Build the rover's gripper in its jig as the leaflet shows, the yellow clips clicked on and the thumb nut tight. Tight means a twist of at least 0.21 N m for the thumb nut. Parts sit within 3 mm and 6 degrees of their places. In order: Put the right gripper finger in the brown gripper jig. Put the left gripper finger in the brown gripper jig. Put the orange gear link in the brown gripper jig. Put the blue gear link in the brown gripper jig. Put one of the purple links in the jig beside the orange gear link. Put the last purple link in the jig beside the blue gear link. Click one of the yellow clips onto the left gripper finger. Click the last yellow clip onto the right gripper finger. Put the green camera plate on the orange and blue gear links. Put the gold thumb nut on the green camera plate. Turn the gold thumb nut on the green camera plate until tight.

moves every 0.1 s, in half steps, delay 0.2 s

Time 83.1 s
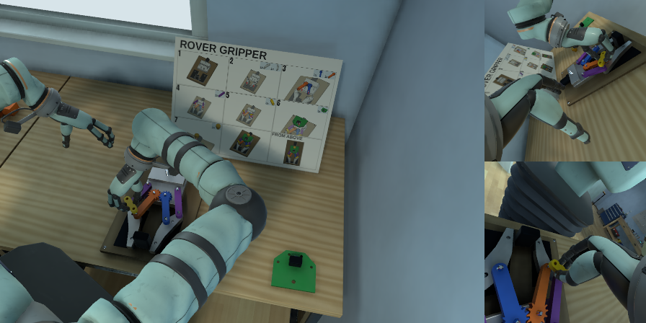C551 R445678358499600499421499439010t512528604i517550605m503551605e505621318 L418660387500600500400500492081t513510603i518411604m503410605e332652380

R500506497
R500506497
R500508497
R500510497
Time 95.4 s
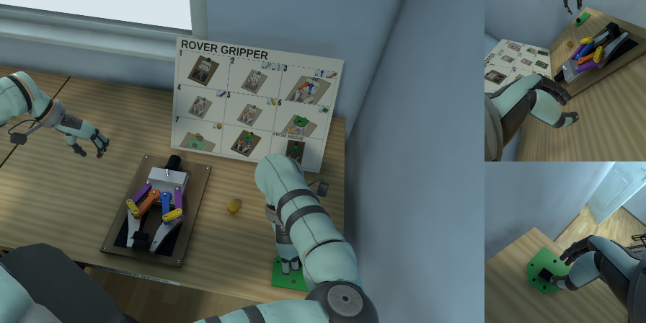C551 R537678329528595513488517402032t513517604i518562605m503561605e535610277 L417668387500600500400500492024t512479604i518442605m503443605e331657374

R508528509481504490500
R501530502492502494500
R500528497
R500522497
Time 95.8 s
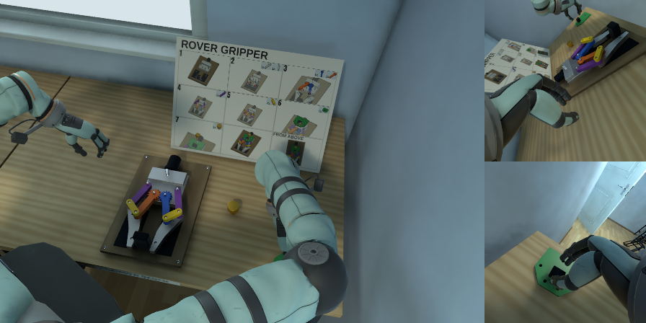C551 R539685331535594494484500401032t513517604i518562605m503561605e529614291 L417668388500600499400500492024t512479604i518442605m503443605e331657374

R499512498
hold
hold
hold
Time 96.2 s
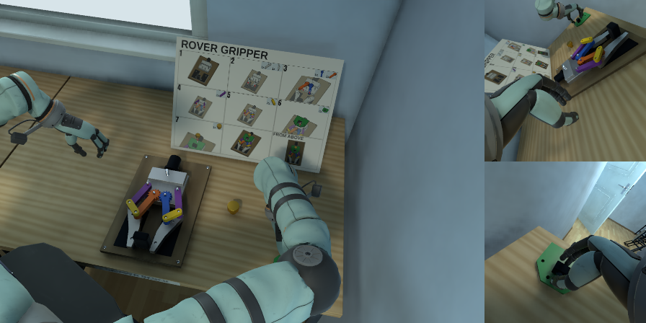C551 R540689331535593494484500401032t513517604i518562605m503561605e528618293 L417668387500600500400500492024t512479604i518442605m503443605e331657374

hold
hold
R500496497
hold
R500496497
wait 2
Rt500503500i500497500m500497500
Rt500509500i500492500m500492500
Rt500502500i500497500m500499500
Rt500507499i500496499m501498499
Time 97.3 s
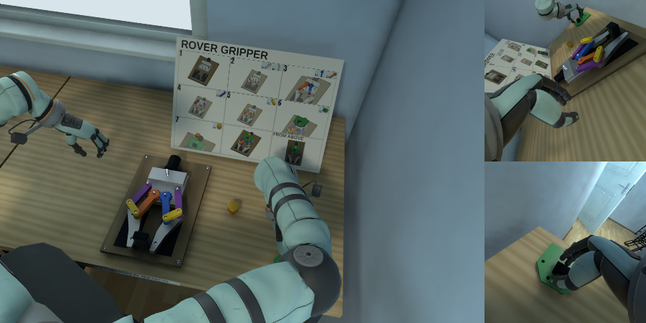C551 R540689331535593494484500401031t513517604i518561605m503561605e528618292 L417668387500600500400500492024t512479604i518442605m503443605e331657374

Rt500503500i500496500m500496500
Rt500504500m500496500
Rt500503500i500496500m500496500
Rt500500499i500499500m501500500
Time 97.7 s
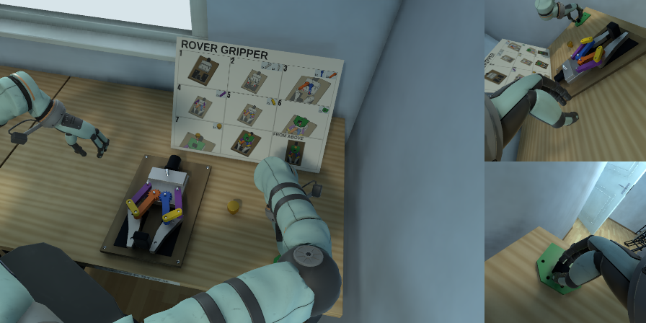C551 R540689331535593494484500401019t513524604i518555605m503556605e528618292 L417668387500600500400500492024t512479604i518442605m503443605e331657374

Rt500506498i500496498m500498499
Rt501512496i499492497m500497498
Rt501515496i499491497m500495498
hold
R497494497t502513496
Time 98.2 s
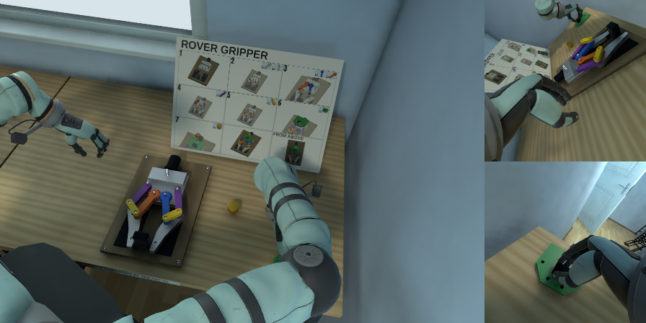C551 R540689331535593494484500401014t513526604i518552605m503553604e528618292 L417668387500600500400500492024t512479604i518442605m503443605e331657374

R497478497500502500500i500491497
R497460500503504500500
R488452505510516505500
R475454511519532510500
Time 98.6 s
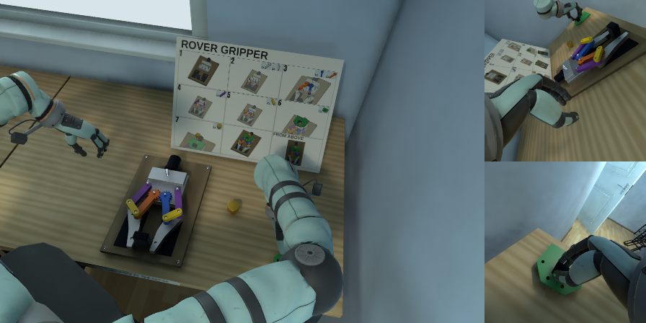C551 R539686331535593494483500401013t513527604i517553605m504553605e528617292 L417668387500600500400500492024t512479604i518442605m503443605e331657374

R459458519531546515500
R446464522542556519500
R440470525544560521500
R439476528545560522500
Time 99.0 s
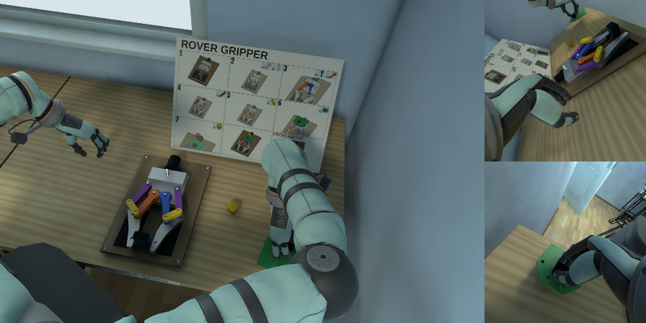C551 R532677335527596504457516411013t513527604i518553605m504553605e531610288 L417668388500600499400500492024t512479604i518442605m503443605e331657374

R439480527541562523500
R438482529533566524500
R436484530526568525500
R436484530520568527500
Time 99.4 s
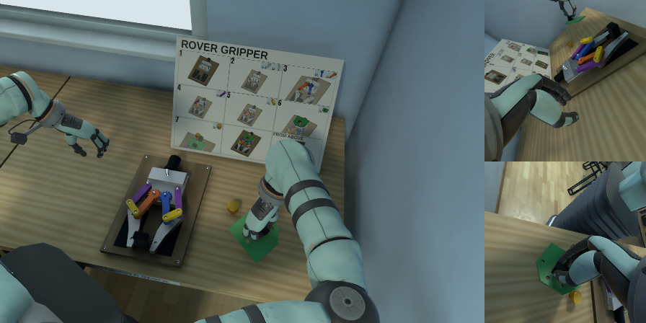C551 R519673342519595523419529448013t513527604i518553605m504553605e535610277 L417668387500600500400500492024t512479604i518442605m503443605e330657374

R438486529519570529500
R438486529516570528500e503510476
R439486530515568530500e503506482
R438486532515568530500
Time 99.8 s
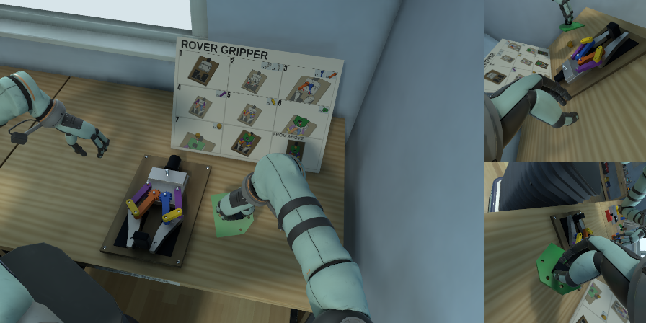C551 R505670349515595528401516501013t513527604i518553605m504553605e536613270 L417668387500600499400500492024t512479604i518442605m503443605e331657374

R439488530513570528500
R438486529512570529500
R434486530509568532500
R432486531504566533500
